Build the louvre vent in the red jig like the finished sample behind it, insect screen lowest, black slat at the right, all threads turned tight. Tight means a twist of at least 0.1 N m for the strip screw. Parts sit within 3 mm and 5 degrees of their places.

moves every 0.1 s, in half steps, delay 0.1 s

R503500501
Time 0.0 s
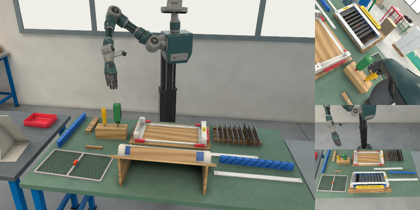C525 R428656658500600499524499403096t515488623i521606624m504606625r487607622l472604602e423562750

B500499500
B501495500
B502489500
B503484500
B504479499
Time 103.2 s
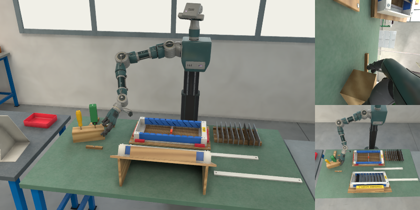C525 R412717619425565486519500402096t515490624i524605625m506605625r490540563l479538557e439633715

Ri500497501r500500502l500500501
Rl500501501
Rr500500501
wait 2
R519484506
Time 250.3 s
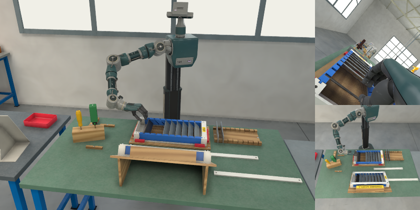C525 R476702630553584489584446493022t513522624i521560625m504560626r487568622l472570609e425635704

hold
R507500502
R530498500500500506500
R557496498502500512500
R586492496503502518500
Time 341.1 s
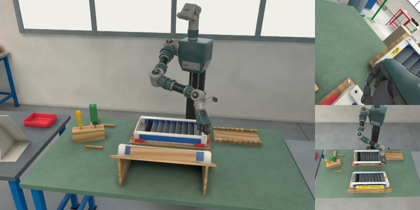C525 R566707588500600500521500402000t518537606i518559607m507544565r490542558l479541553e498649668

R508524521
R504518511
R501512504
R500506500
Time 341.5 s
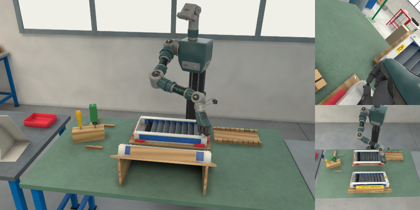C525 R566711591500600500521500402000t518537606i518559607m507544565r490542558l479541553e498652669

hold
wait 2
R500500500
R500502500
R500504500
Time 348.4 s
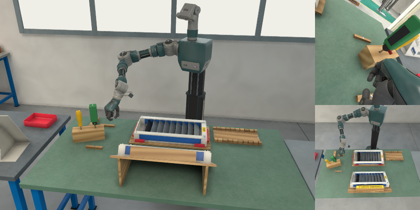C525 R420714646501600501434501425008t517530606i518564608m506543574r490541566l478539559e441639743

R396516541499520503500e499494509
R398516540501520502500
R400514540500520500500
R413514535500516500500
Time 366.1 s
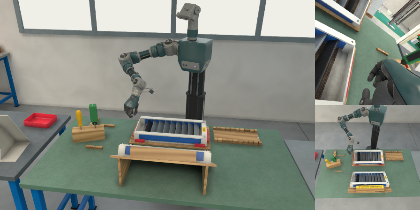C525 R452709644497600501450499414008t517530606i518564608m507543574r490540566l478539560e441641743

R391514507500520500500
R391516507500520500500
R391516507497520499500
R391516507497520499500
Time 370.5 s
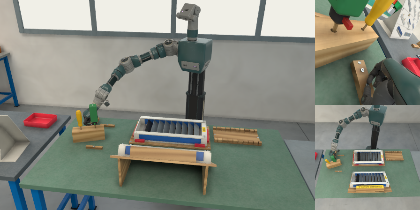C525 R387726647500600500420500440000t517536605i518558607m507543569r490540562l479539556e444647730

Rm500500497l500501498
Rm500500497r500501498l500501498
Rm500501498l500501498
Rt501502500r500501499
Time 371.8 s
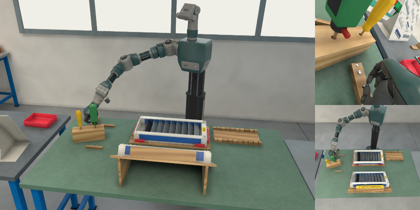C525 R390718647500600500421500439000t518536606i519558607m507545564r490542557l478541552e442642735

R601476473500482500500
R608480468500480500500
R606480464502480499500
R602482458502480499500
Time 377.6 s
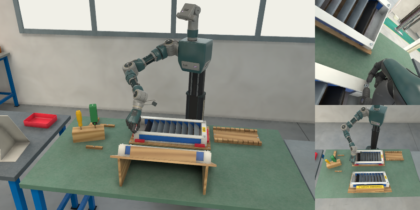C525 R464714606500600500460500408007t518531606i519561607m507545564r490543558l478541552e452649707

R503498501i499502501m500499506r500498503
Rm500500506r500499503l501498503
Rt500499500m500500506r500497504l500499503
Rt500499500l500500503
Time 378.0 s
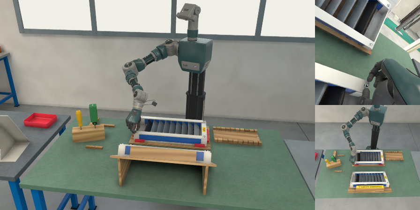C525 R464714606500600500460500408008t518531606i518563608m507544570r490541561l478540555e452649707

Rr500499503l500500503
Rm499500501
R503494501r500500502
R503470501m500500501r500501502e493480498
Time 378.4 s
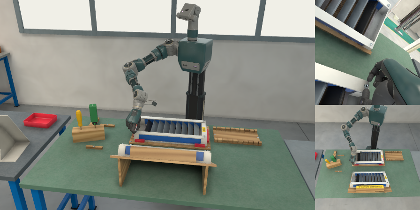C525 R464714606500600500460500408009t518530606i518563608m506544573r490539565l478540558e452649707

R499446503l501500501
R479442518500504500500
R455458538500510500500l501499501
R432482553500516500500
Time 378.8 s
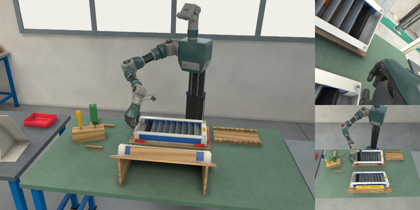C525 R460704609500600500458500409009t518530606i518563608m506544574r490540566l479540559e448644712

R422502559500518500500
R416516561502518499500e479492559
R414516562502518499500e482490556
R414514562500518500500e484490555
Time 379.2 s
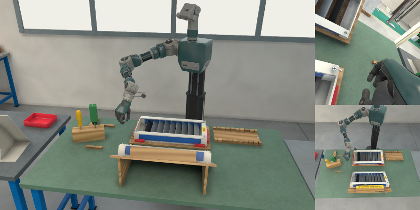C525 R442706621500600500446500416009t518530606i518563608m506544574r490540566l479539560e444642724

R416516561500518500500
R414516560500518500500
R412516556500518500500
R408518550501518502500
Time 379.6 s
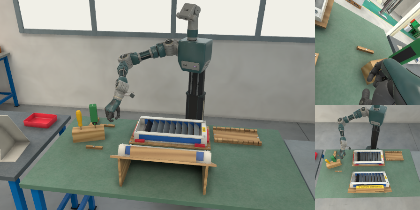C525 R424709633501600500436500423009t518530606i518563608m506544574r490540566l479539560e442641734

R405520538501518502500
R402524524500518500500e501504487
R400526512500518500500e505508468
R400526501499518503500e508510452
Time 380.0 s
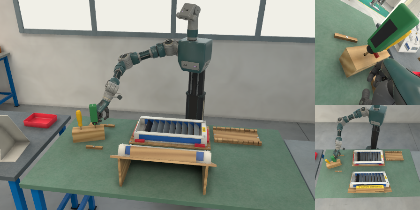C525 R403714639501600500427501432009t518530606i518563608m506544574r490540566l479539560e442642733

R408526494499518503500e515520439
R427520493501514502500e518518440
R451512495501508502500
R476504498499504503500
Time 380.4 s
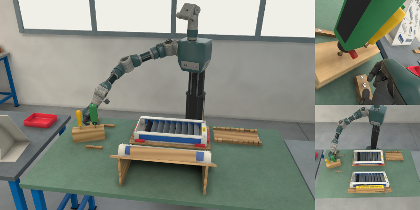C525 R387719638501600501421501439009t518530606i518563608m506544574r490540566l479539560e445644722

hold
hold
hold
hold
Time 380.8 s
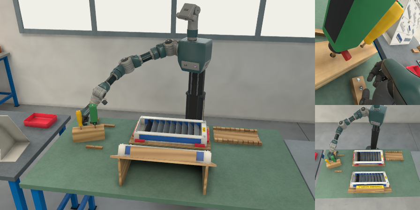C525 R386719638500600500420500440009t518530606i518563608m506544574r490540566l479539560e445645722

hold
hold
R506498500
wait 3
R503516501
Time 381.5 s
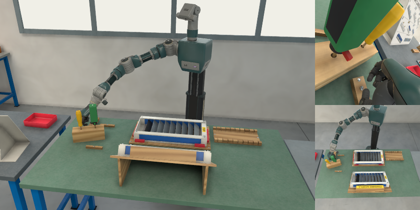C525 R386719638500600500420500440009t518530606i518563608m506544574r490540566l479539560e445645722

R503532501
R505536502
R505526502
R505512502500500500500
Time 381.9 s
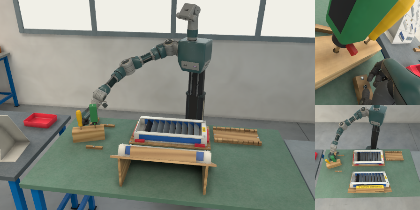C525 R386725638500600500420500440009t518530606i518563608m506544574r490540566l479539560e447648719

hold
Ri499501500
hold
Rt500503500i500498500
Rt500505500i500496501
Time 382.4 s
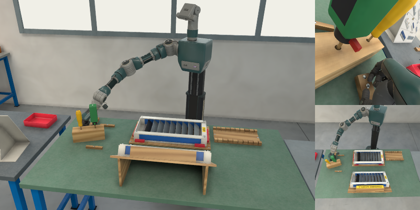C525 R386726638500600500420500440008t518530606i518563607m506544574r490540566l479539560e447648719

hold
Ri500501500
Rt500502500
hold
Rt500502500
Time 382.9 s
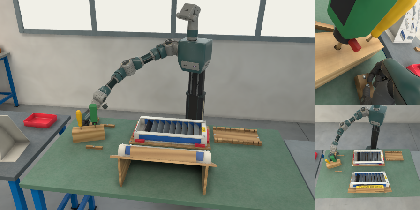C525 R386726638500600500420500440002t518536606i518563607m506544574r490540566l479539560e447648719

hold
R503500501t500502500
hold
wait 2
Rt500499500
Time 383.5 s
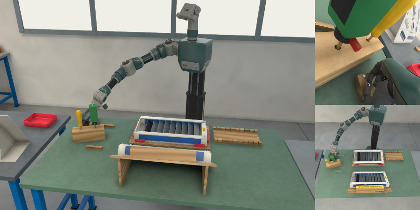C525 R386726638500600500420500440001t518538606i518563607m506544574r490540566l479539560e448648718

Rt500498499i500499500m500500499r500500499l500500499
Rt500500498i500497499m500500497r500500497l500500497
Rt500501499
R505498502m500500497r500500497l501500497
Rm500500497r500500497l501501498
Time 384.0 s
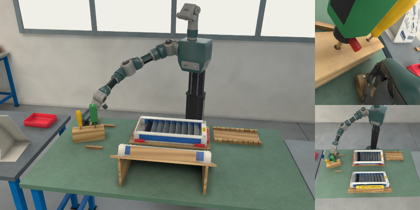C525 R386727638500600500420500440000t518537605i518560606m507544571r490540563l479539557e448648718

Rt500501500m500500497r500500497l501501498
Rm500500497r500500497l500500498
Ri500500501m500500497r500501498l500500498
Rt500499501l500501499
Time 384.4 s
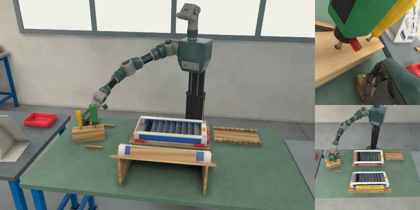C525 R386727638500600500420500440000t518538605i518560606m507544567r490540560l479540554e447648719

Rm499500500l500501500
R503496501m500500501r500501501l500500501
R503490501t500501500
R504484500m500500501
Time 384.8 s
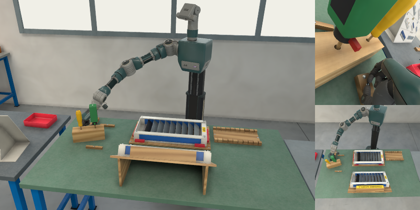C525 R386726638500600500420500440000t518537606i518560607m506544567r490541560l478540554e447648719

R505478502
R507472502i500499500
R516458503500498500500t500502501i500496501m500500507r500499506l500499505
R530448506500496500500
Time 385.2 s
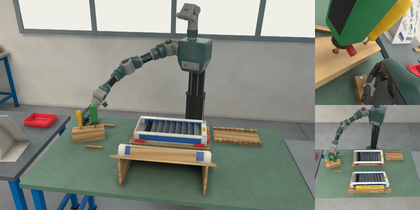C525 R387721638500600500420500440000t518539606i518559607m506543569r490541562l478540556e445646722

R562456513500490500500t500502501i501496501e479474553
R592474519502484499500t500503500i501495500e483478562
R604484521502482499500t500503500i501495500
R567492513t500500499i500499499
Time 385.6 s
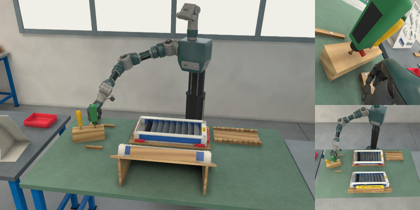C525 R402714641499600501426500433000t518541607i519554608m506544574r490540566l478539559e442641734

R527498505t500502498i500497498m500500498r500500498l501500499
Rm500500497r500500497l501500497
Rt500504498i500496498m500500497
Rt500502499i500498499m500500497r500500497l500500497
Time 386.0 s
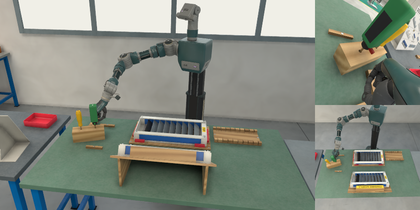C525 R405714641500600501427501432000t518541606i519553607m506544572r490540564l479539557e442641736

R503498501
R485502499500504500500t500500499i500500499l500500499
R463510492498506501500t500494501i499506500m500500502r500500502l500500502
R438516487498510501500t500490502i499510501l500500504
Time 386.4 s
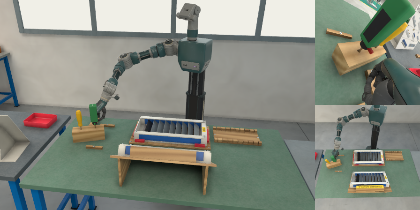C525 R401715641500600501426501433000t517540606i519555607m506544570r490540562l479539556e442642734

R424522486498514501500t500490503i499509501m500500502
R429518488499512503500t500493501m500500502r500500502
R450512493501508502500t500497499m500500502
R475504496501506502500r500500502
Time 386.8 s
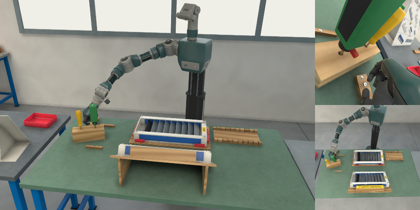C525 R387719638500600500421501439008t517530607i518563608m506544573r490540565l479539559e445645723

Rt500500499
R501498502
hold
hold
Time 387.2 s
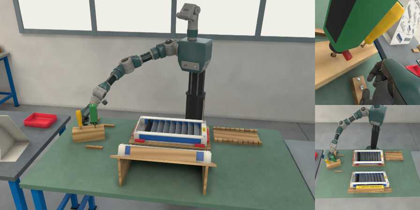C525 R386719638500600500420500440008t517530606i518564608m506544574r490540566l479539559e445645722

R504516499
R504534499498500501500
R504538499
R503526501
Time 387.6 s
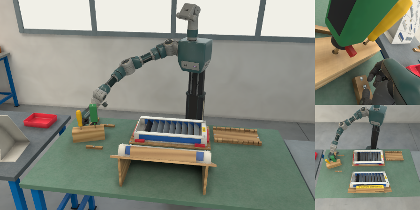C525 R386725637500600500420500440008t517530606i518564608m506544574r490540566l479539559e447648719

R503510501
hold
hold
Rt500503500i500498500
Rt500505500i500495500
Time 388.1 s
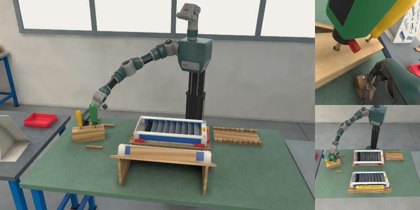C525 R385726637500600499420499440008t517531606i518563607m506544574r490540566l479539559e448649718

hold
Ri500496500
Ri500501500
Rt500498500i500500501
Rt500499499i500498499m500500499r500500499l500500499
Rt500501499i500496499m500500497r500500497l501500497
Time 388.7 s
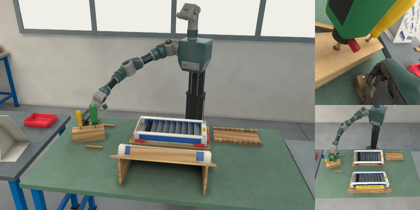C525 R385726637500600499420499440002t517534606i518558607m506544573r490540566l478539559e448649718

Ri501496499
Rt500502499m500500497r500500497
Rt500503499m500500497r500500497l500500498
Ri500497499m500500497l500500498
Rm500500497r499500497l500500498
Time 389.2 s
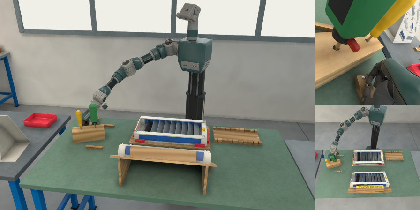C525 R385726637500600499420499440000t517535605i519557607m507544569r491540562l479539556e448649718

Rt501503499m500500497r499500497l500501498
Rm500500497r500501498
Rm500501498r500501498l500501499
hold
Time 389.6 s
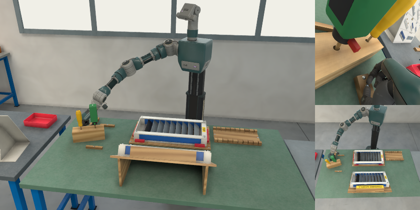C525 R385726637500600499420499440000t517535606i519557607m507544565r490541559l479540553e448649718

R505498502
R505492502r500502499l500501499
R505484502
R503478501
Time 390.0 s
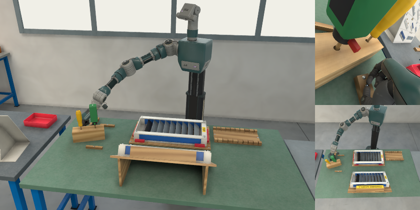C525 R386725637500600500420500440001t518535606i519556607m507545565r490542557l478541552e447648719

R505472502
R516460503500498500500
R532448505500494500500e481470535
R562454513500488500500
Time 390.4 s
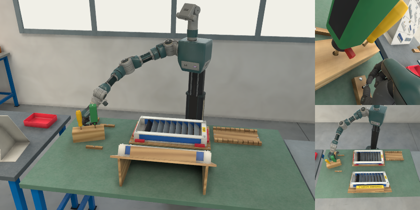C525 R388718638500600499421499439001t518535606i519556607m507545565r490543557l478542552e444644724

R592472519502484499500
R610484521502482499500
R612484520502482499500
R610484521501482497500
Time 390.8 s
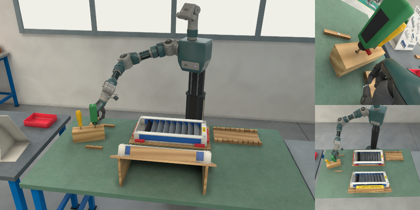C525 R408713642499600500429500430001t518535606i519556607m507545565r490543557l478542552e441641737

R610484521501480497500
R610486521501480497500
R612486520502480499500e497490527
R610486521502482499500e498490522
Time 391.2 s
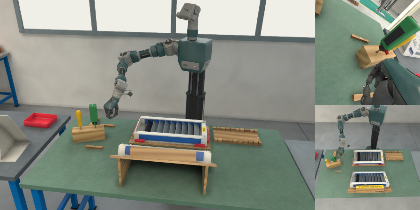C525 R429710646499600501439500421000t518535606i519556607m507545565r490543557l478542552e441639745

R610484521502482499500e499494515
R608484519501482497500
R610484519501480497500
R608486519502480499500
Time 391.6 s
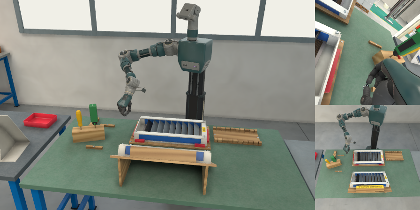C525 R451707650500600501449501414000t518535606i519556607m507545565r490543557l478542552e441639748

R601486520502482499500
R580490515502486499500
R557492511502490499500
R532496505
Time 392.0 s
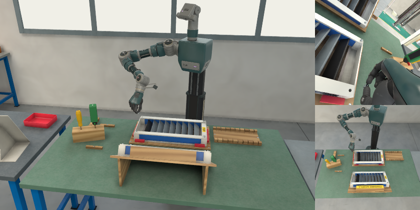C525 R468705653499600502459502409000t518535606i519556607m507545565r490543557l478542552e441640747

hold
hold
hold
R509510501
R518524502
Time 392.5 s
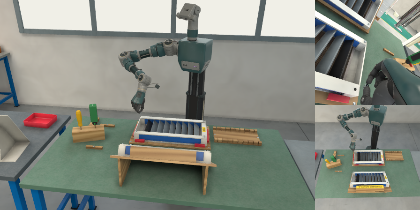C525 R469705653500600503459502409000t518535606i519556607m507545565r490543557l478542552e441641747

R520530503
R516526503
R507518502e501502497
R502512499e499496496
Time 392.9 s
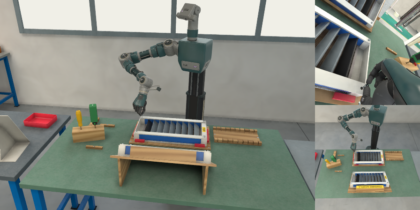C525 R472711653500600503459502409000t518535606i519556607m507545565r490543557l478542552e442644745

Re498496501
R503502501
Rt500503499i501496498
hold
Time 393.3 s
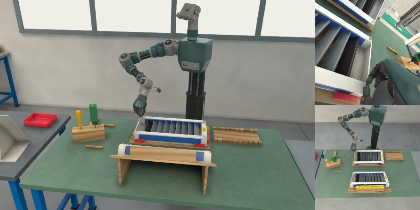C525 R472712653500600503459502409000t518535606i519556607m507545565r490543557l478542552e442643745

hold
R500502500
R500504500
hold
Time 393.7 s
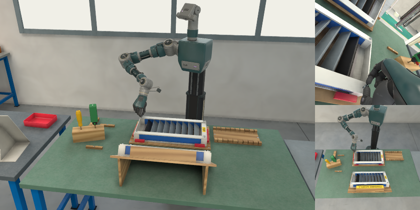C525 R471712653500600503459502409001t517535606i519556607m507545565r490543557l478542552e442643745

hold
hold
R502502499
R502504499
